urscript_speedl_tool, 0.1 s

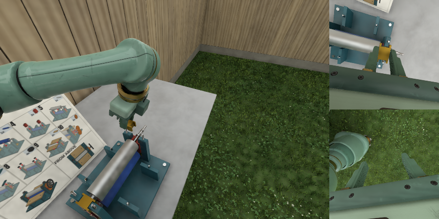R 396 261 206, -1 100 1, 88 0 48, 76. L -113 335 308, -28 95 13, 39 -1 92, 25. Base. Head -6 43. Camera 564, 0 68 73, 100 0 0

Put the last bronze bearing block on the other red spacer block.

speedl(in_tool([0.000, 0.000, 0.000, 0.00, 0.00, 0.00]), a=5) # right
rq_move(80) # right
speedl(in_tool([-0.035, 0.018, 0.023, 0.03, 0.02, 0.06]), a=5) # left
rq_move(214) # left
set_base([0.000, 0.000, 0.00])
set_head([0.00, 0.00])
